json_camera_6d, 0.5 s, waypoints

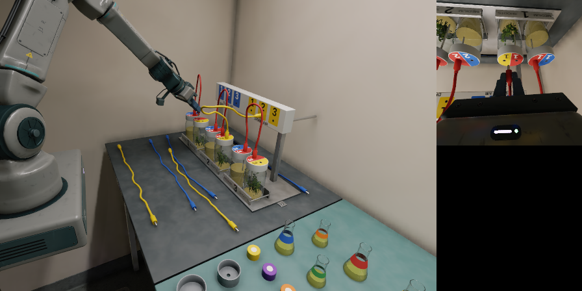R -88 -155 996, 51 51 69, -62 -35 71, 12. Base. Camera 495, 6 -90 -43
{"arm": {"position": [-0.088, -0.155, 0.996], "rotation": [-0.601, 0.788, -0.135, -0.615, -0.348, 0.707], "gripper": 0.012}, "base": [0.000, 0.000, 0.000]}

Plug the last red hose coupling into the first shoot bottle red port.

{"arm": {"position": [-0.085, -0.157, 1.024], "rotation": [-0.598, 0.793, -0.117, -0.629, -0.373, 0.682], "gripper": 0.000}, "base": [0.000, 0.000, 0.000]}
